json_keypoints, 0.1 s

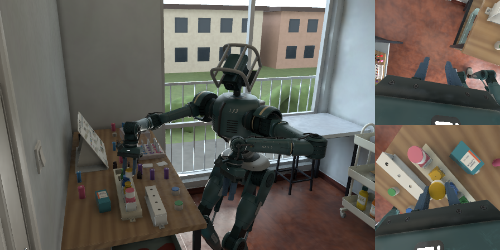R 611 -150 171, 18 13 -97, 58 -82 0, 36. L 445 324 197, 26 5 -97, -32 -94 -13, 40. Base. Camera 1285 1023 853, -63 -71 -32, -75 66 1
{"right": {"points": [588.5, -165.3, 287.7, 594.2, -126.7, 170.7, 626.9, -172.7, 170.7]}, "left": {"points": [414.5, 318.2, 312.9, 435.8, 295.9, 193.1, 454.8, 352.4, 201.1]}, "base": [0.0, 0.0, 0.000]}

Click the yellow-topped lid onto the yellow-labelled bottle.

{"right": {"points": [589.3, -164.3, 285.7, 598.8, -130.2, 168.9, 624.8, -166.3, 169.0]}}
